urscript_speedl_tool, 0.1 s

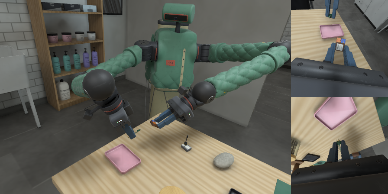R -26 381 487, 44 89 14, -30 0 95, 10. L 76 389 571, -80 54 -26, -31 0 95, 24. Camera 499, 3 44 90, 100 -6 0

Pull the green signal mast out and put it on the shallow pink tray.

speedl(in_tool([0.089, -0.049, 0.078, 0.03, 0.68, 0.03]), a=5) # right
rq_move(255) # right
speedl(in_tool([-0.001, -0.001, -0.001, 0.00, 0.00, 0.00]), a=5) # left
rq_move(255) # left
